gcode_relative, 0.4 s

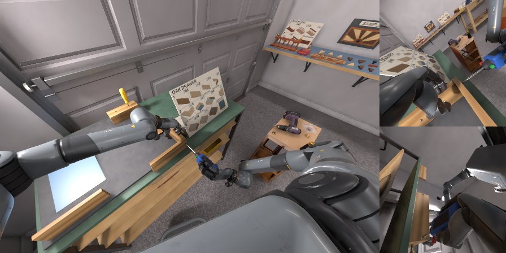R 363 -187 36, 90 43 9, -41 76 51, 36, tips 11 19 122, 26 69 125, 6 75 125, -14 64 120. L 540 -84 99, 1 -9 -100, -35 93 -9, 30, tips 17 -24 123, 26 -70 125, 6 -70 124, -15 -70 121. Base. Camera 116 -26 636, 63 -22 -75, -33 -94 0

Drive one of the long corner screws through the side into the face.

T1 G91 G1 X-1.8 Y-0.9 Z0.1 A0.0 B0.0 C0.0 S20.5
T2 G91 G1 X0.0 Y0.0 Z0.0 A0.0 B0.0 C0.0 S34.6
